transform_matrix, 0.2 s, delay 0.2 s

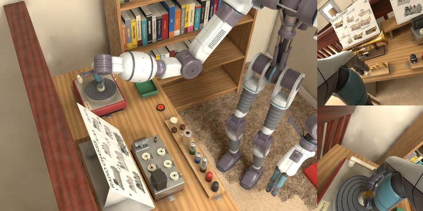R 643 -606 139, 0 -1 -100, -53 -85 1, 14, tips 22 41 153, 34 76 155, 9 74 154. L 556 356 212, 0 0 -100, -100 0 0, 119, tips 21 14 152, 30 -130 154, 6 -130 154. Base. Camera 1369 478 1404, -48 -45 -75, -68 73 0
right matrix: 0.848 -0.531 0.001 0.643 -0.531 -0.848 -0.008 -0.606 0.005 0.006 -1.000 0.139; gripper: 0.014; thumb: 0.022 0.041 0.153; index: 0.034 0.076 0.155; middle: 0.009 0.074 0.154
left matrix: 0.000 -1.000 0.001 0.556 -1.000 0.000 0.003 0.356 -0.003 -0.001 -1.000 0.212; gripper: 0.119; thumb: 0.021 0.014 0.152; index: 0.030 -0.130 0.154; middle: 0.006 -0.130 0.154
base: 0.000 0.000 0.000

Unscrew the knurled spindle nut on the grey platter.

right matrix: 0.848 -0.531 0.002 0.643 -0.531 -0.848 -0.008 -0.606 0.005 0.006 -1.000 0.139; gripper: 0.000; thumb: 0.024 0.066 0.144; index: 0.032 0.060 0.149; middle: 0.008 0.064 0.149
left matrix: 0.000 -1.000 0.002 0.556 -1.000 0.000 0.003 0.356 -0.003 -0.002 -1.000 0.212
